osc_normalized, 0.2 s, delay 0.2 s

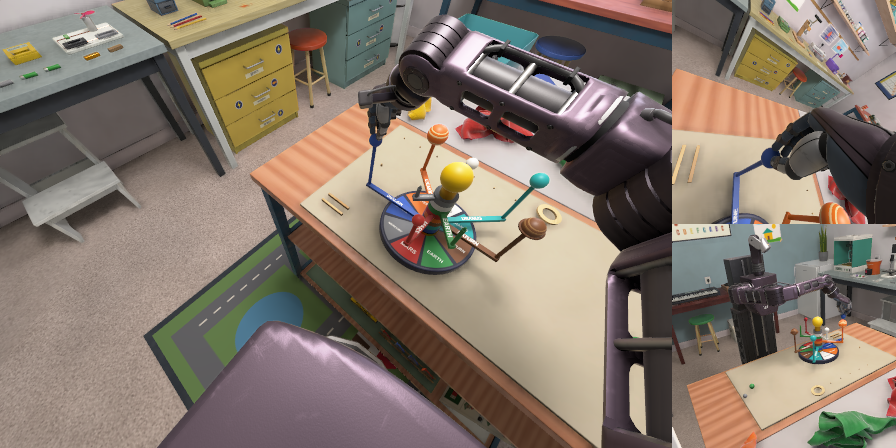R 489 222 190, 1 1 -100, 67 74 2, 5, tips 13 29 104, 20 46 105, 5 48 105, -8 34 52, -17 33 47. Base. Camera 104 40 511, 43 32 -85, 59 -80 0

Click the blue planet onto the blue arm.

[0.005, -0.002, 0.105, 0.000, 0.000, 0.000, 1.00, 0.000, 0.000, 0.000, 0.000, 0.000, 0.000, 0.000, 0.000, 0.000, 0.000, 0.000, 0.000, 0.000, 0.000, 0.000, 0.000, 0.000, 0.000]
